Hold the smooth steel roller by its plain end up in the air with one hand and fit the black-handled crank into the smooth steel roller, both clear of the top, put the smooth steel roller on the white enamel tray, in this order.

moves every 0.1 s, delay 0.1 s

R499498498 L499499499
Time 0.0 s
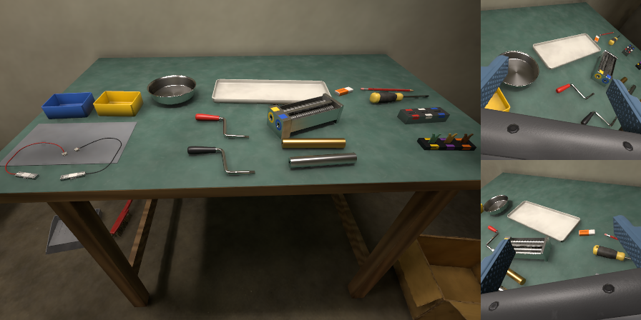C542 R618517376441533574578501562110e674610285 L421518380571536560568484429110e338603295

hold
R499499499 L499499498
R499499499
Re498500499 Le502501499
hold
Re496500499 Le502499497
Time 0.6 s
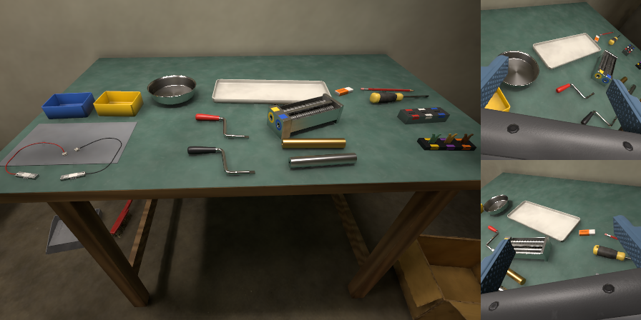C542 R618518376441533574578501562110e674611284 L421519380571536560568484429110e338604294

Re496500498 L499500499e501500496
Re496499498 Le501498495
Re495500498 Le502499495
Re495500497 Le502498495
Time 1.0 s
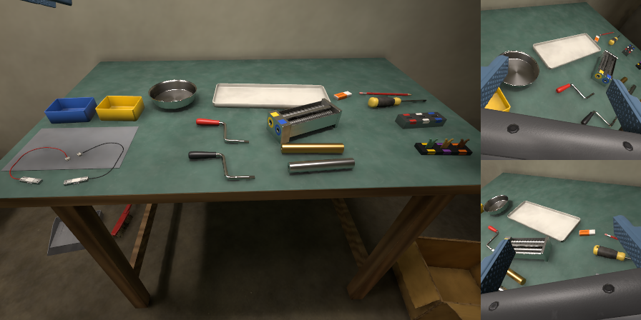C542 R617522376441533574578501562110e672615284 L421523380571536560569484429110e338606292

Re494499497 Le502498494
R499499498e494500497 Le502498494
Re493499496 Le502497493
Re493499495 Le502497492
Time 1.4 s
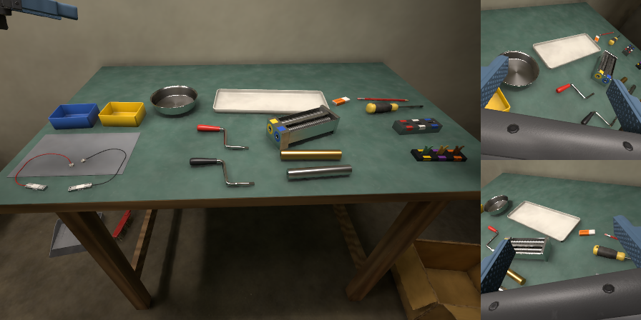C542 R618527376441533574578501562110e669621283 L421528380571536560568484429110e338610289

Re492498495 Le502496491
Re491498494 Le502496491
Re491497494 Le502495490
Re490497493 Le502495490
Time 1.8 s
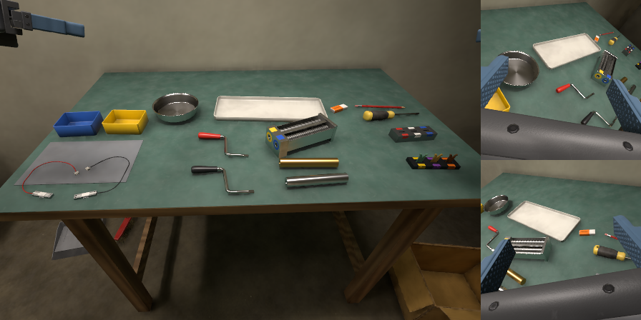C542 R618534376441533574578501562110e666627280 L421535380571536560568484429110e338615285

Re490497492 Le503494489
Re490496492 Le503494489
Re490496492 Le503493489
Re489496491 L499500499e503493489
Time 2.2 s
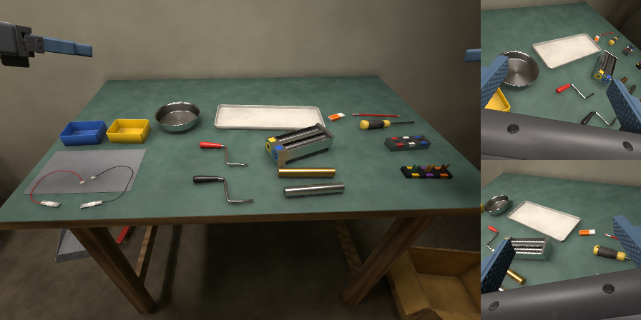C542 R618543376441533574578500562110e661635277 L421544380571536561568485429110e339621280

Re489495491 Le503493489
R499499499e489495491 Le504492488
Re489494490 Le504492488
Re489493490 Le504491488
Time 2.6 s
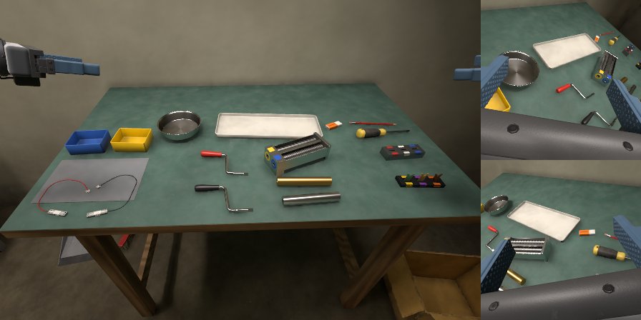C542 R618552376441533574578501562110e657642273 L421553380571536560568484429110e339627275

Re489493490 Le504491488
Re489493490 Le504491489
Re489492491 Le504491489
Re489492491 Le504491489
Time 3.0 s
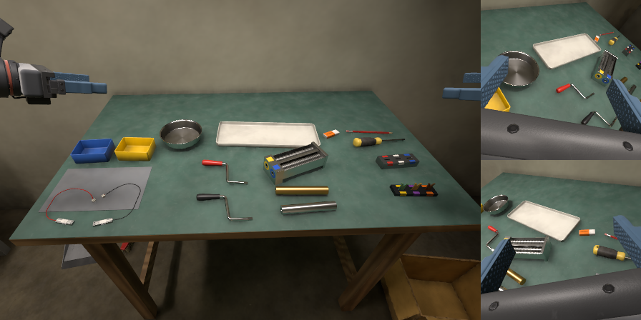C542 R618562376441533574578501562110e651649268 L421563380571536560568484429110e340632269

Re489491490 Le505491489
Re489491490 Le505490489
Re489490490 Le505490490
Re489490490 Le505490489
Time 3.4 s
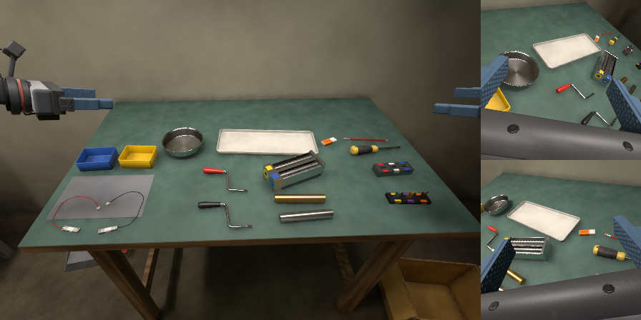C542 R618571376441533574578501562110e646655263 L421572380571536560568484429110e342637264

Re489489490 Le505489489
Re489489490 Le505489489
Re489489490 Le505489490
Re489489490 Le505488490
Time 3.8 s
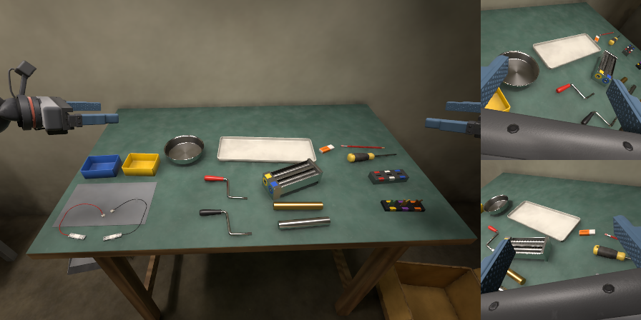C542 R618580376441533574578501562110e641660258 L421581380571536560568484429110e343641258

Re489488491 Le505488490
Re489488491 Le505488490
Re489487491 Le506488491
R499497498e489487491 Le506488491
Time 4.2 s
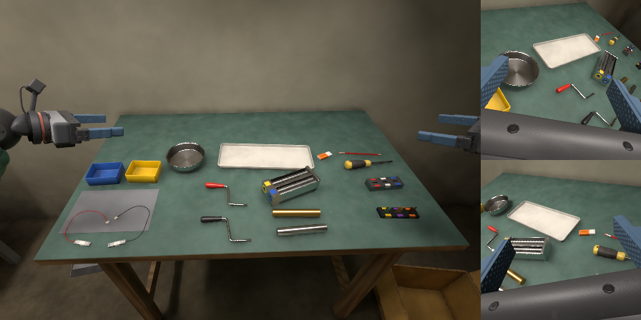C542 R618589376441533574578501562110e636665253 L421590381571536560568484429110e345645253

Re489486491 Le506487491
Re489486491 L500498498e506487491
R500499499e490488492 Le505488493
Re493490494 Le504490494
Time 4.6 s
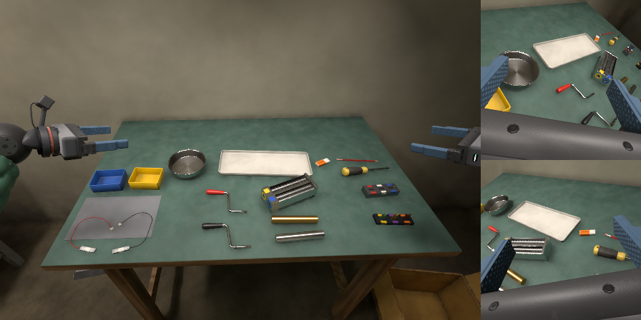C542 R618598376441533574578501562110e631668248 L421599381571536560568484429110e347649248

Re494491496 Le504492496
Re494491497 Le504492496
Re495492497 Le504493497
R499497498e496492497 Le503493498
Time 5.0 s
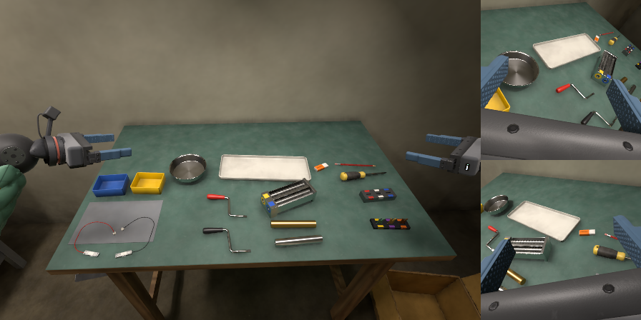C542 R618604376441533574578501562110e628671245 L421605380571536560568484429110e348651245

Re496493498 Le503494498
hold
Re497495500 Le503496500
hold
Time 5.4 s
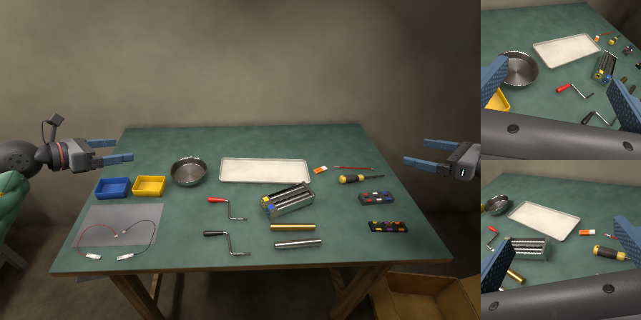C542 R618608376441533574578501562110e626672244 L421609381571536560568484429110e349652243

R500497499 L499497499
Re500497501 Le501498501
hold
hold
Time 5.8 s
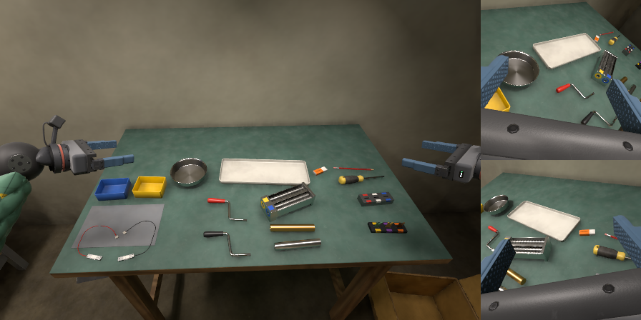C542 R618609376441533574578501562110e625672243 L421610381571536560568484429110e349653243

hold
hold
R496502497497503501500 L504503495498498500500
R491506495494506503500 L510508491496496501500
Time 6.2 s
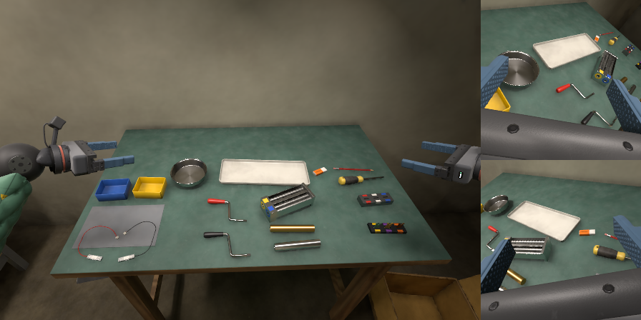C542 R618610376441533574578501562110e625672243 L421611381571536560568484429110e349653242

R486510493491509505500 L516514486494494501500
R484513492489512506500 L521519482491492502500
R483515492487513507500 L524523479489491502500
R482515492486513507500 L526524479489490502500
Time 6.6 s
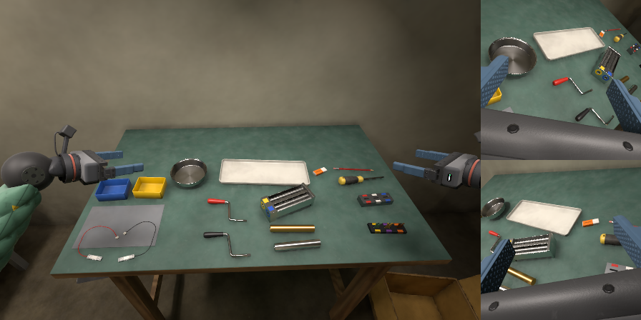C542 R613614374448539576585513551110e622674238 L427617376565543563574480436110e350654239

R482515492487513507500e484508498 L526525479489490502500
R482515492487513506500e482509500 L525524479489491502500
R482516492487513507500 L526524478489491502500e522518498
R482516493487513507500 L526524478489490502500
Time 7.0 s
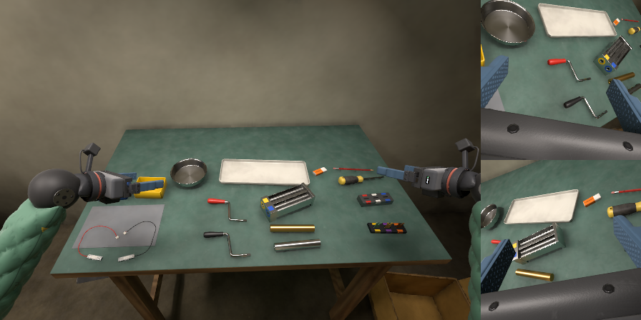C542 R605621372458549577591530530110e615677236 L438628367555555563583473451110e356660236

R483515493487513506500 L526523478489491502500
R483515493487512506500 L525523478490491502491
R483516493487512507500 L525524478489490502500
R483516493486513507500 L526524477489490502482
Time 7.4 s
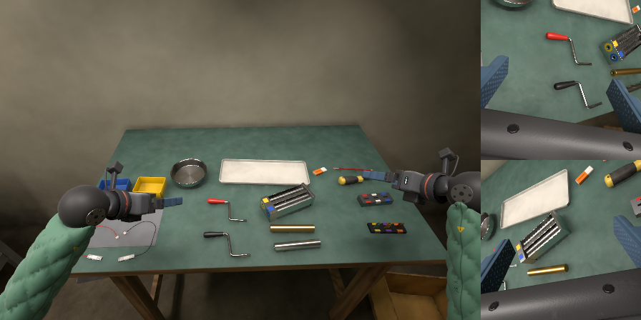C542 R598629369467560573590543505110e608680236 L449638358544566561590469468110e366667235

R483515494486513507500 L525524478489491502500
R482516493487513507493 L524526479489491502491
R482516492487513506500e486505508 L521528481489491502500
R481516491486513506485e506498503 L518531482489490502491
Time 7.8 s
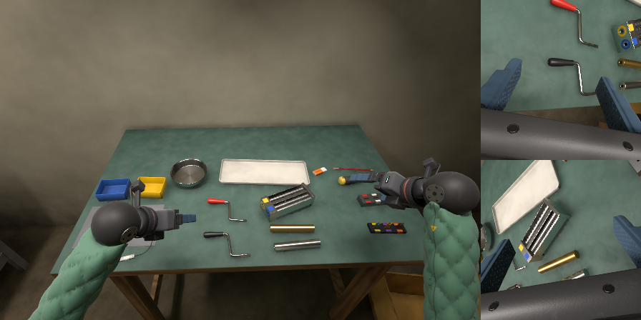C542 R591636367474570566584551480110e600683239 L459649350534576555594468486083e377674234

R481515491486512507500e524492499 L515533484489490502500
R481515490487512507478e531489498 L514534486489491502491
R480515489487513507500e531488501 L513535487489491502500e506503502
R480515489487513507490e529488503 L511533488490491502491e488494511
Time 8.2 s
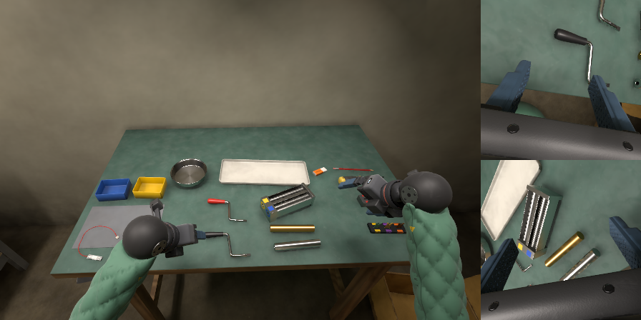C542 R583644364478580556572552454091e606681238 L466664343524585546595470505065e388679230

R480516489487512507500e528488504 L506527491492493502500e480490514
R481518489487512507492e528487504 L504520494494495501500e482490514
R484518489487512507500e526487504 L501509496e490494509
R485519488487513507493e525487505 Le497498504
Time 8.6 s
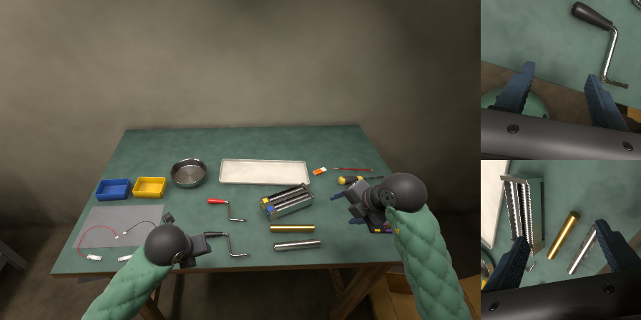C542 R575651360479587544556547432073e618676238 L470676340517591538595474519056e382676234

R486521487487513507500e524487505
R487521487487512507493e523486505
R487522488486513507500e523486505
R487522489487513507492e522485506
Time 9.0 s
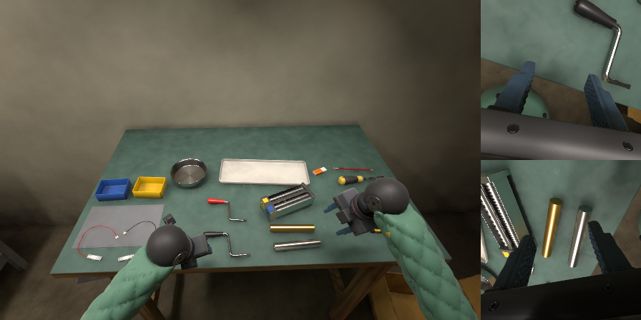C542 R569660355477592531537538415059e628670238 L470676339517591537595474519056e381676235

R487522489487512507500e521486505
R488522488487512507493e509494502
R491519490489510506500e495504499
R493514492492508504500e488509497
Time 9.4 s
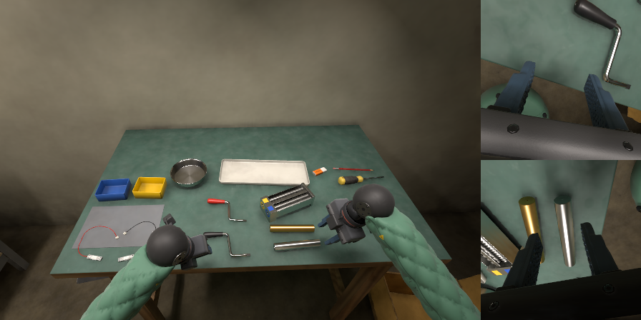C542 R564671351472594517517523404044e636665239 L470677339517591537595474519056e381676235

R496506496496504502500
hold
hold
hold
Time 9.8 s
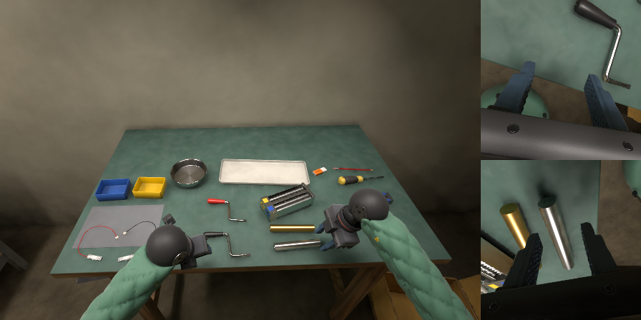C542 R562675349469594512509516402044e633667237 L470676339517591537595474519056e381676235

hold
R499498498
R499497498 L499498498
R499497498
hold
L499499499
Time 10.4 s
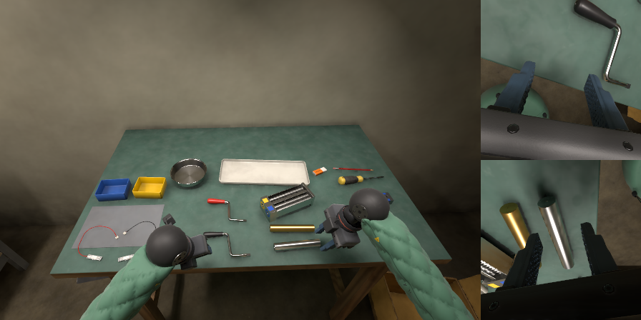C542 R562675349469594512509516402044e633667237 L470676339517591537595474519056e381676235

hold
R498499500499500500463 L500499499500500500495
R490503504496500500500e505497521 L503499500500500501500e498498510
R481508509492500499500e512492537 L507500502500500502496e496495519
R477513512490500499500e516486548 L512502505499501504500e496493530
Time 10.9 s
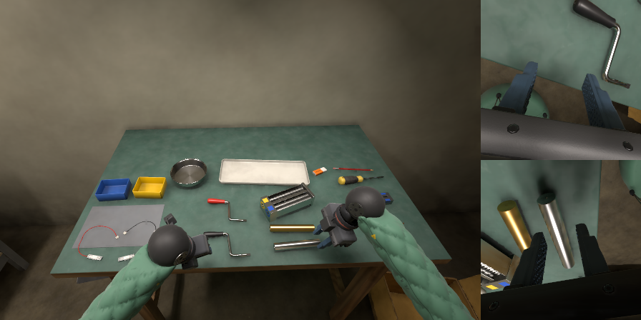C542 R559676350470595509509512401023e634667241 L471676340516591537595475519047e381676236

R478514512490500499500e516485547 L517504508499501506495e498491540
R485513507493500500500e509490531 L522504509499501508500e498487550
R494510501 L524503509499502508495e498483555
R498506495 L525503508499502508500e500480560
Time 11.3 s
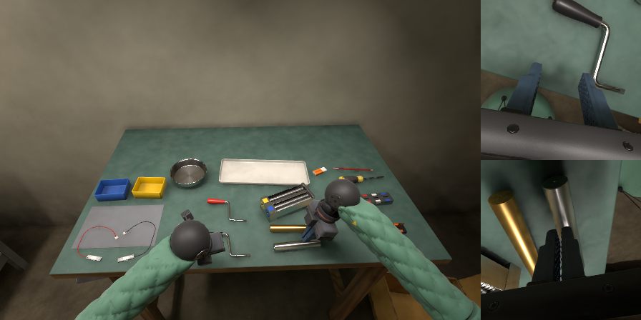C542 R552682354471596497509500400004e639662256 L479679342508593536597485518037e379672250

R500501491 L525504508498502508496e503479559
R500501488 L522505509498501508500e507480553
R500501488 L519506509499501506495e509482544
R499501489 L512506506499501504500e506487530
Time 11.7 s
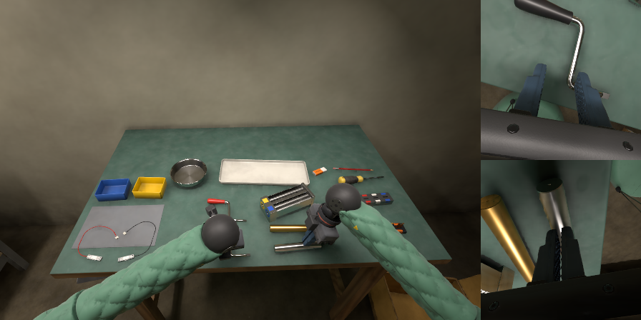C542 R552683351471596497510500400004e640661254 L489681347497594534599497516028e380663274

R499501490 L507505504e503490520
Le500494510
L500500499500500500500
L499499499
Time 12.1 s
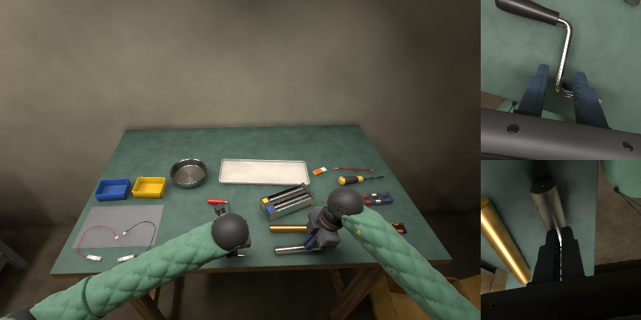C542 R552683348471596498509500400004e641661251 L492683348495594533599500516028e381659283

hold
R499497499
R500493499
R504492500502500500500
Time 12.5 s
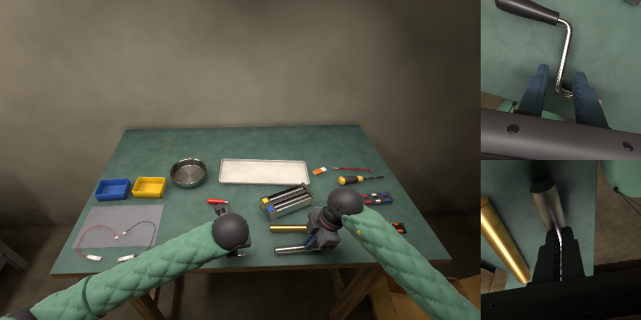C542 R552682348470595497509500400004e641661251 L492683349495594533599500516028e381659283

R509493501504500500534 L500498498
R512495501505500500500
R512496502504500500500
R507497501
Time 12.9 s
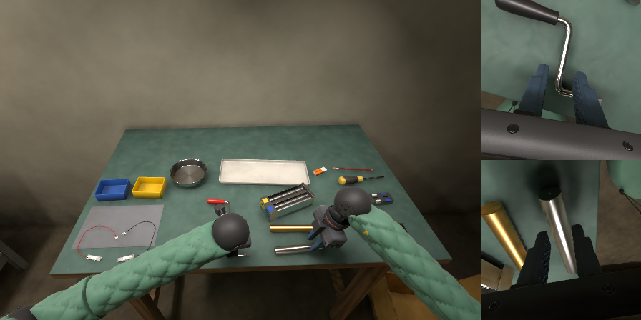C542 R557680349470596502509505401036e644659249 L492683348495594533599500516028e381659283

R502498500501500500500
hold
hold
hold
hold
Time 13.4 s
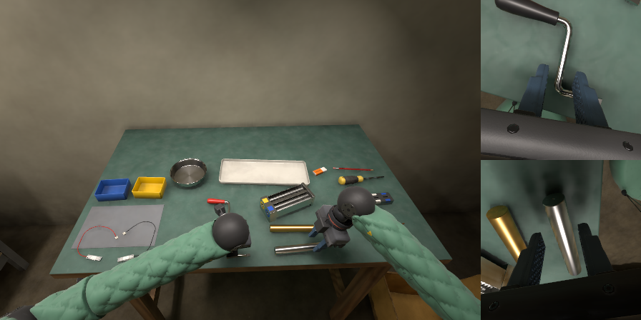C542 R558680349470595503509507401038e645658248 L492683348495594533599500516028e381659283

R498503499501500500500 L499504501501500500496e499496504
R497509499502500500500 L499510503e496493507
R495512499502500501500 L499512503e495491509
R495512499 L499510503e496492509
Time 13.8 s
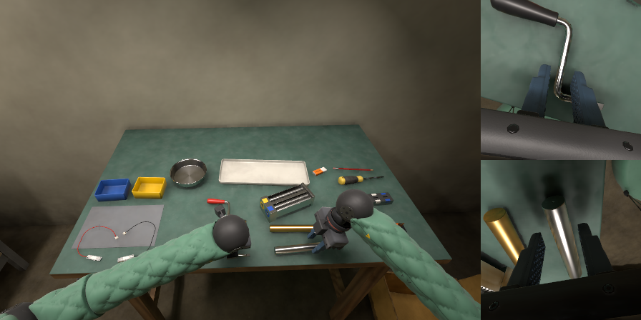C542 R557683349470595505509508401038e645658247 L492686349495594534599500516024e380657284

R495511499501500500500 L499505502
R496510499
hold
hold
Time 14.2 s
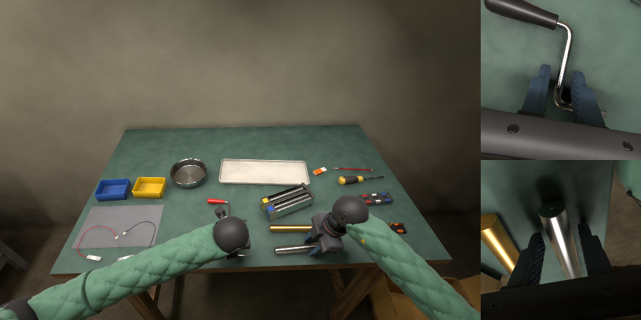C542 R555688349470595506509509401038e643660245 L492689350495594534599500516024e379655286

hold
R499499499500500500462 L499499499500500500476
hold
hold
hold
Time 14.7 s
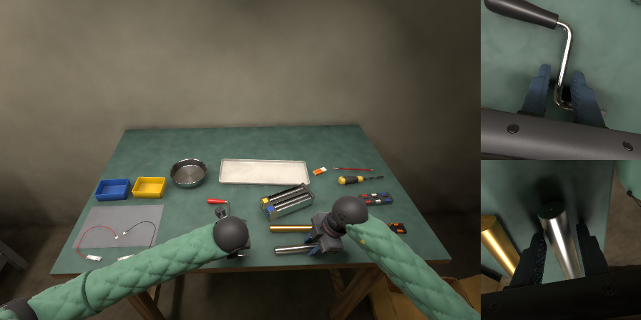C542 R555688350470595506509509401025e643660245 L492689350495594534599500516018e379655286

hold
hold
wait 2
R500489500504500500500 L500489499501500499500e496489512
R500479501507500500500 L501478500502500498500e490477523
